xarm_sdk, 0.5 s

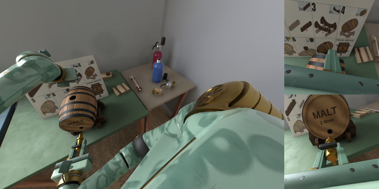R 441 27 845, 83 -49 -26, -51 -86 -2, 25. L 671 -111 1005, 60 -33 -73, -50 -86 -2, 0. Base. Head -48 47. Camera 145 -60 1310, 46 -51 -73, -75 -66 0
right.set_servo_cartesian([441.5, 27.5, 845.0, -176.6, -74.8, -34.1])
right.set_gripper_position(193)
left.set_servo_cartesian([670.7, -111.3, 1005.1, -178.1, -42.8, -31.6])
left.set_gripper_position(0)
base.move(0.0, 0.0, 0.0)
head.move(-48.4, 46.7)

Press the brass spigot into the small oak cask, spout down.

right.set_servo_cartesian([462.9, 13.7, 850.2, -174.8, -74.9, -36.4])
right.set_gripper_position(115)
left.set_servo_cartesian([680.4, -117.3, 985.1, -178.1, -42.8, -31.6])
base.move(0.0, 0.1, 0.0)
